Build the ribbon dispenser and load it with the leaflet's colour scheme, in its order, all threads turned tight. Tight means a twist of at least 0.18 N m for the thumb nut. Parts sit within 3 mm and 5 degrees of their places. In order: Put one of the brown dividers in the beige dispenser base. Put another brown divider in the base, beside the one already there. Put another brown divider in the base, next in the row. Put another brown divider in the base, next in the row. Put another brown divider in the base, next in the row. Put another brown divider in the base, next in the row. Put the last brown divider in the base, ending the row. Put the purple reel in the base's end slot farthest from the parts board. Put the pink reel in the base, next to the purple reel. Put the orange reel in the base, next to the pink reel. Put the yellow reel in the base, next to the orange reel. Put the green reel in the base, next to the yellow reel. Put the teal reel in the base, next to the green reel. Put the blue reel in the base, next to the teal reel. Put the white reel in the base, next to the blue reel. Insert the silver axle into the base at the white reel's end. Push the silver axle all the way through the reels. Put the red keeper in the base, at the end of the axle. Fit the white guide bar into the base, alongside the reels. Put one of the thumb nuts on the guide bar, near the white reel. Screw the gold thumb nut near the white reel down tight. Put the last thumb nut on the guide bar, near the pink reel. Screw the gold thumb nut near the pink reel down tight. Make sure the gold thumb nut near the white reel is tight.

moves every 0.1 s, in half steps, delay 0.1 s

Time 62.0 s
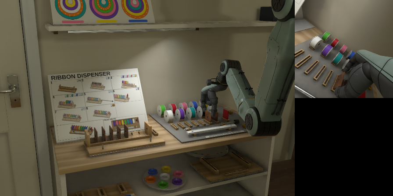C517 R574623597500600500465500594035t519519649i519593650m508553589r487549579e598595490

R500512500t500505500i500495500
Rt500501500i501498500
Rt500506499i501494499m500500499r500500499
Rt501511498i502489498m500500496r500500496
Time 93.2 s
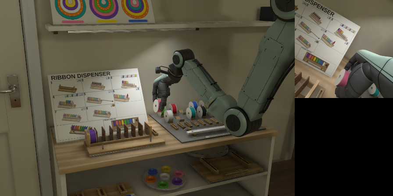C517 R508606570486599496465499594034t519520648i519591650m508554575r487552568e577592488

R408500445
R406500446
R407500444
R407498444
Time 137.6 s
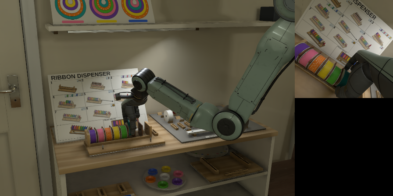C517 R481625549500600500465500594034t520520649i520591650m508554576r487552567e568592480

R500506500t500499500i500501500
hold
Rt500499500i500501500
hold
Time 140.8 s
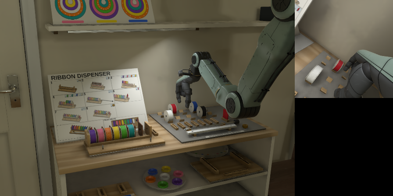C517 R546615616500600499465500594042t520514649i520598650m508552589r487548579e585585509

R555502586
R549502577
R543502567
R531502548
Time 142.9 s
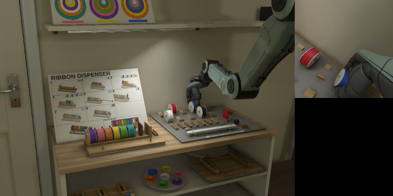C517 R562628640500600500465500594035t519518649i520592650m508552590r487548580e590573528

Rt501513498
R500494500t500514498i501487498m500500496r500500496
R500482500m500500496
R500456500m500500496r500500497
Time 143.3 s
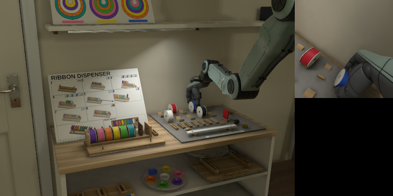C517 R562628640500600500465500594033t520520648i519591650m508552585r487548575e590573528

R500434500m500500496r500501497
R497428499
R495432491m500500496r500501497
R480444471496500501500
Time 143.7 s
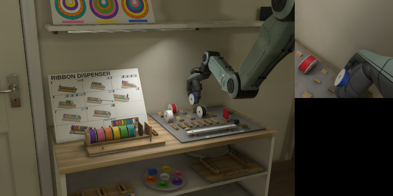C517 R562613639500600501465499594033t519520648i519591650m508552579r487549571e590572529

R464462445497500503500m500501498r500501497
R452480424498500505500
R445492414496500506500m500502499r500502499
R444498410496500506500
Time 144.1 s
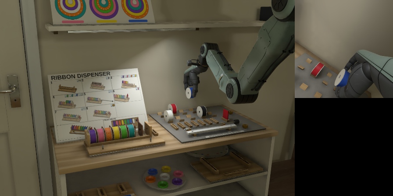C517 R553606626497600500466499594033t519520648i519591650m508553577r487551568e587579519

R444500410496498506500
R444502410496498506500
R444502410494500507500
R441502409494500507500
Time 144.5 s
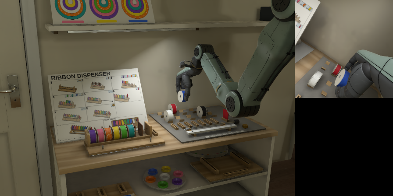C517 R540606606492600498465499594034t519520648i519591650m508554576r487552568e585587506

R442502411496498506500
R440502412496498506500
R437502415496498506500
R433502416
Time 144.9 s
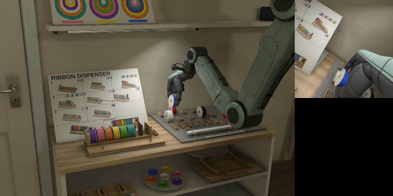C517 R527605587488599496465499594034t519520648i519591650m508554576r487552568e583592494

R429500420497500503500
R426500426
R423500429
R421502430
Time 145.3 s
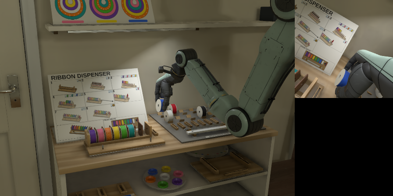C517 R513605572486599495465499594034t519520648i519591650m508554576r487552568e580593488

R420502432
R428506440
R437512449
R459518466
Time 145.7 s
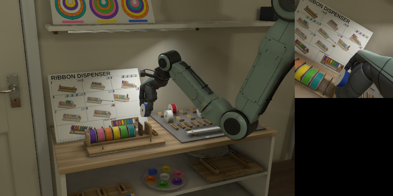C517 R496606557486599495465500594034t519520648i519591650m508554576r487552568e575593484

R478518483
R493512492
hold
R501500502499500503500
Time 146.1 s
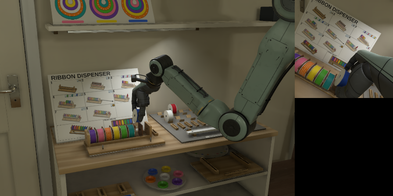C517 R490610552486599495465500594034t519520648i519591650m508554576r487552568e573593482

R501500502
hold
hold
R502506499
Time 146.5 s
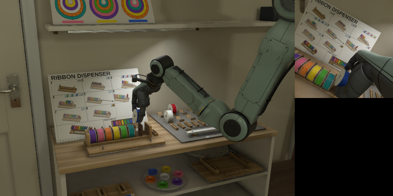C517 R490610552485599494465500594034t519520648i519591650m508554576r487552568e574593482

R502514499
R500514500501500497500
R497510499502500495500
R496506500504500494500
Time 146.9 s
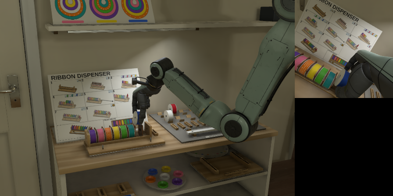C517 R490613552487599495465500594034t519520648i519591650m508554576r487552568e574593481

R496504500503500492500
R497504497502500493500
R497506497503500492500
R495514498505500490500
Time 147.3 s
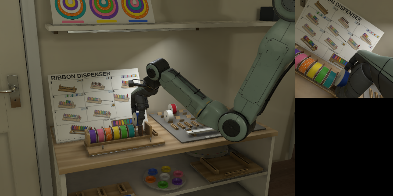C517 R489614552493600497465500594034t519520648i519591650m508554576r487552568e572593481

R493522498506500487500
R495536498505500490500
R497546499
R500544500499500498500
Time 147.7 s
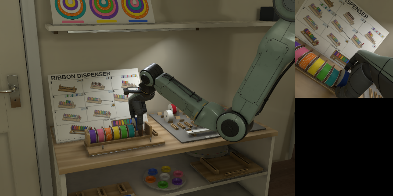C517 R489620551500600500465500594034t519520648i519591650m508554576r487552568e571592480

R502532499t501510499i502490499
R502518499t500503500i500497500
Rt500499500i500501500
hold
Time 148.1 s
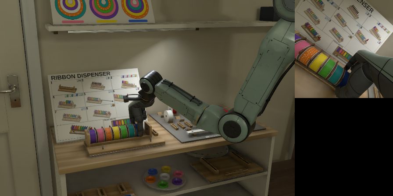C517 R489626551500600500465500594036t519518649i519593650m508554576r487552568e572593479

Rt500499500
Rt500499500i500501500
Rt500498500i500502500
hold
Rt500499500
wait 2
R500482500t500498500i500502500
R500464500i500503500m500497505r500498505
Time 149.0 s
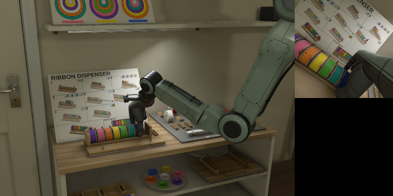C517 R489626551500600500465500594040t519516649i519595650m508554576r487552568e572593479

R500448500m500499507r500499506
R503444503m500500507r500499506
R520456518m500500508r500499506
R542472535r500498505
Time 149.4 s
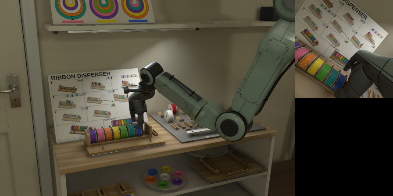C517 R489616551500600500465500594042t519514649i519598650m508553583r487551574e570592481

R563488551m500500504r500498504
R575500561r500499502
R580506568
R578508569
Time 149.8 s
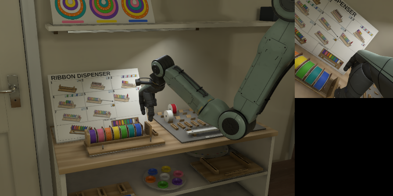C517 R502612562500600500465500594042t519514649i519598650m508552589r487548579e574593484

R571508573
R564508583
R554508591
R544508592502500499500
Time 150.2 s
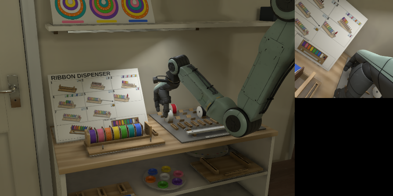C517 R518614579500600499465501594042t519514649i519598650m508553589r487548579e579592489

R530506589
R519502578
R510500558
R504500537
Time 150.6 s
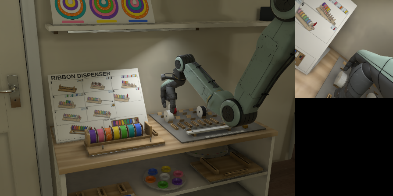C517 R525616598500600499465501594042t519514649i519598650m508553589r487548579e579588501

R501500515
R500500504
hold
R499500498
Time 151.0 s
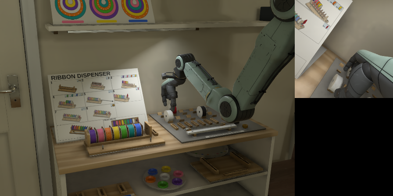C517 R526616603500600500465500594042t519514649i519598650m508553589r487548579e578586504

R499502498t500501500i500499500
R500514500t501505500i501495500m500500499r500500499
R500528500t500501500i500499500m500500501r500500501
R501540497r500500501
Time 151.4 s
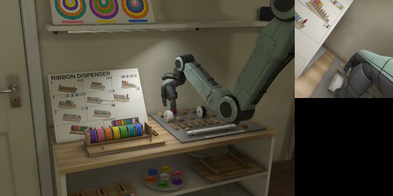C517 R526618603500600500465500594038t519517649i520595650m508553589r487548579e579587503

R501546497t500501500i500499500
R499540498t500505500i500495500
R500528500
R500514500t500499500i500495500
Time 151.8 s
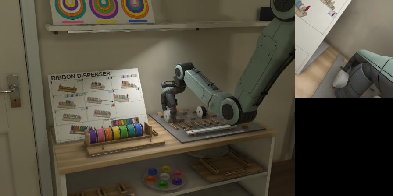C517 R526627603500600500465500594035t519518649i519593650m508553590r487548580e580588501

Rt500502500i500497500m500500499r500500499
Rt501508499i501493499m500500497r500500497
Rt501514499i501489499m500499496r500500496
R502498499m500500496r500500496
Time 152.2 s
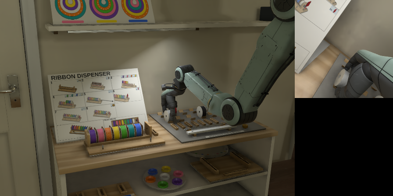C517 R526628603500600500465500594034t519519648i519592650m508553588r487548578e580588501

R500492500t501514498i502487498m500500496r500500496
R500482500m500500496r500500497
R500454500m500500496r500500497
R500430500m500500496r500501497
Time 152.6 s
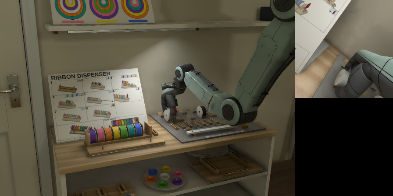C517 R526625602500600500465500594033t519520649i520591650m508552582r487548573e579588502

R499422496
R497426486m500500496r500501497
R494444457
R488466425
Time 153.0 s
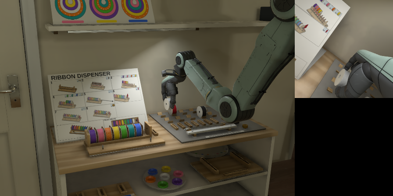C517 R526610601500600501465499594033t519520649i520591650m508552579r487549570e578586504

R477486406m500502499r500502498
R466496400
R452500403
R439502410
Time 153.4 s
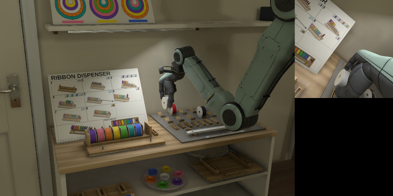C517 R520605580500600501465499594034t519520648i520591650m508554576r487551567e578592491

R429502416
R424502420
R428506429
R439512442
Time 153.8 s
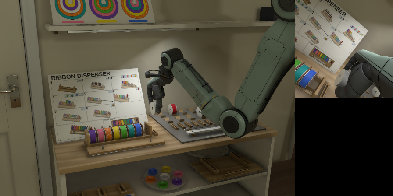C517 R504606562500600501465499594034t519520648i520591650m508554576r487552567e573592484

R461518461
R480522482
R493514494
hold
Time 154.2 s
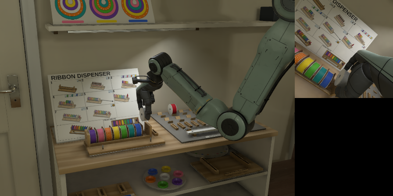C517 R497610554501600500465500594034t519520648i520591650m508554576r487552567e572593482

hold
R500506500
R500514500
R497518499
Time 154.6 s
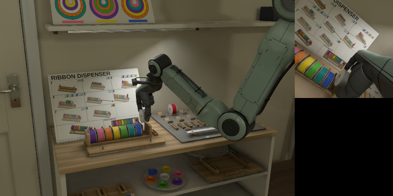C517 R496611554500600500465500594034t519520648i520591650m508554576r487552567e572593482

R497518499
R500524500
R500534500501500502500
R502542499
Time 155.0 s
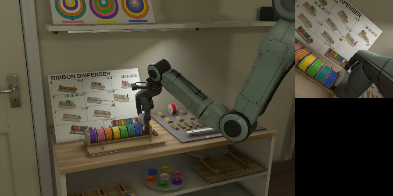C517 R496617554500600500465500594034t519520648i520591650m508554576r487552567e575594480

R502544499
R500538500
R500528500500500500500t501510499i500490499
R500514500t500503500i500497500
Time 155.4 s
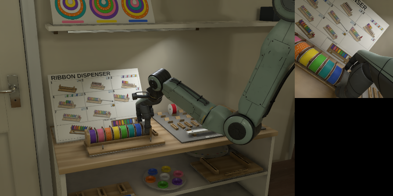C517 R496626554500600500465500594034t519520649i520591650m508554576r487552567e577594478

Rt500499500i501500500
Ri501500500
Rt500499500i500501500
Rt500499500
Rt500498500i500502500
hold
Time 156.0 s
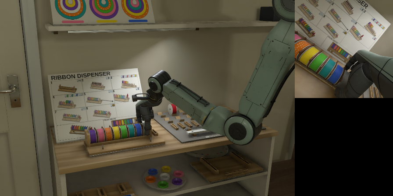C517 R496626554500600500465500594038t519517649i520594650m508554576r487552567e577595478

hold
Rm500499505r500498505
Rm500500507r500497507
Rm500500507r500497508
R500500500m500500507r500499507
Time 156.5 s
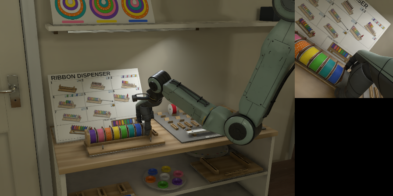C517 R496626554500600500465500594039t519516649i520595650m508554582r487549573e577595478

R500498500t500499500i499502500m500499506
R500484500t500498500i499503500r500500503
R500466500m500499502
R500448500i500501500r500500501
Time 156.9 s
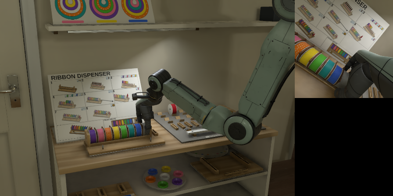C517 R496624554500600500465500594041t519515649i519597650m508553589r487548579e577594479

R500438500
R500448500
R500466500
R500484500
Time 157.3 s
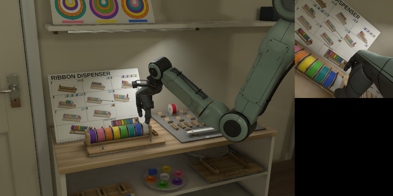C517 R496611554500600500465500594042t519514649i519598650m508552589r487548580e573593481

hold
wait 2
Rt500497501i501504501m499500505
Rt500489501i504513501m499502524
Rt500480500i507518501m498526549
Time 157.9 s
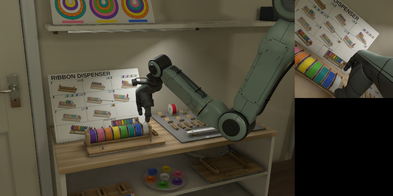C517 R496611554500600500465500594045t519512649i520601651m508552593r487548580e573593482

Rt500479498i509521498m500564551
Rt500484498i507513498m501561531
Ri504507498m502536508
Rm501519500
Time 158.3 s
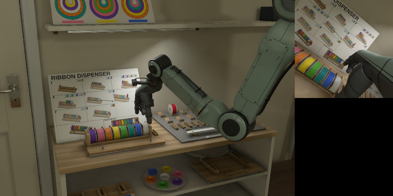C517 R496611554500600500465500594106t519490648i529623650m507607650r487548580e573593482

hold
Rt500505501i500498501m500499500
R512502504t500509501i500493501m500490500
R532504511t500511501i500489501m500488500
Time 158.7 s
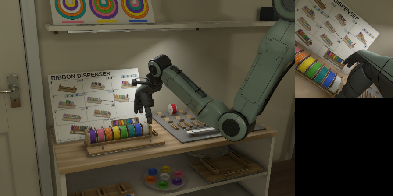C517 R497611554500600500465500594114t520490648i530624650m508621650r487548580e573593481

R559506520t500511500i500489500m500490500
R584508528t500510500i500490500m500490500
R598512531t500510500i500490500m500489500
R600512532t500511500i501490500m500489500
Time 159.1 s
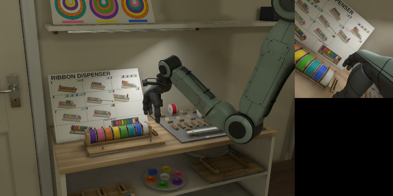C517 R511613559500600500465500594085t520504649i530609650m508606650r487548580e583596479

R601514534t500511500i501490500m500489500
R601514534t500511500i500490500m501490500
R601512534t500510500i500489500m501490500
R603512533t500509500i500489500m500489500
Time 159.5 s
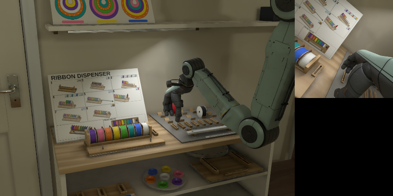C517 R531615565499600500465500594060t520516649i531597650m508594650r487548580e590597476

R600512532t500509500i500489500m500489500
R600514532t500509500i500490500m500489500
R601514534t500510500i500490500m500495500
R601514534t500510500m500495500
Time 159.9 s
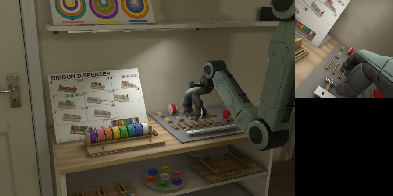C517 R557618574499600500465500594032t520529649i531581650m508579650r487548580e597598473

R596512532t500502500m500499500
R586510529t500502499i499496499m500495499r500500499
R566508522t500501500i500497500m500498500r500501500
R544504513t500501500i500499500m499500500r500500501
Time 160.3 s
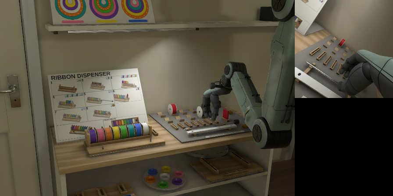C517 R575621580499600500465500594022t520535648i531576650m508576650r487548580e599598475

R522502507t500504499i500498499m500499499r500500499
Rt500501500i500499500m500499500r500499500
R500500500m501500500r499500500
Rt500504499i500498499m500498499r500500499
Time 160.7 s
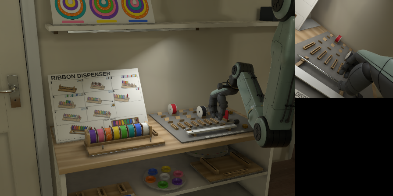C517 R581621582500600500465500594017t520537648i531573650m508574649r487548579e600598476

R500500500t500499500i500501500m500500501r500501500
R500508500t500499500i500501500m500501500
R500518500t500503500i500499500m500499500r500500499
R501528502t501509498i499496499m500496498r500500496
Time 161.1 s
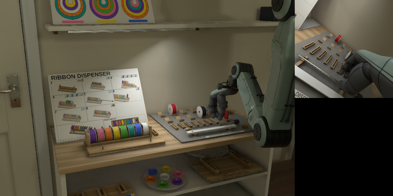C517 R582623582500600500465500594017t520537648i531573650m508574649r487549579e600598475

R501536502t501510498i499495499
R501536502t499497501i500502501m500502501r500500502
R501526502i501504501
R500514500t499493502
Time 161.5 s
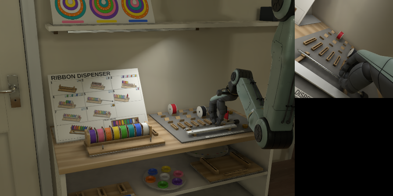C517 R582629582500600500465500594006t520545647i530570649m508571648r487549576e600598474

hold
Rt500499500
Rt500502500m500499500
Rt500505500i500496500m500496500
Rt500505500i500495500m500495500
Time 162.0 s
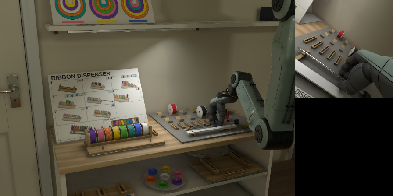C517 R582631582500600500465500594016t519539649i531573650m508574650r487549579e600598473

Rt500505500i500495500m500495500
Rt501500500i500495500m500495500
Rt500499500i500495500m500495500
Rt500503499i500499499m500499499
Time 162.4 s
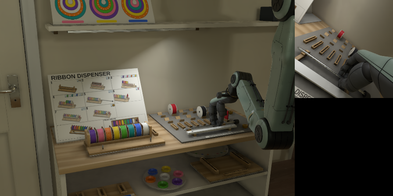C517 R582631582500600500465500594006t520542649i531567650m508567650r487549579e600598473

Rt501510497i499498498m499498498r500500499
Rt501516495i499496498m499496497r500500496
Rt502516495i498494498m499494497
Rm500493497r500500496
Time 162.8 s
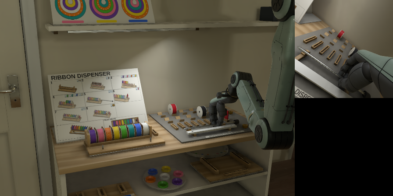C517 R582631582500600500465500594003t519545648i531567649m508567650r487549578e600598473

Rr500500497
Ri499493498r500500497
Rr500501497
hold
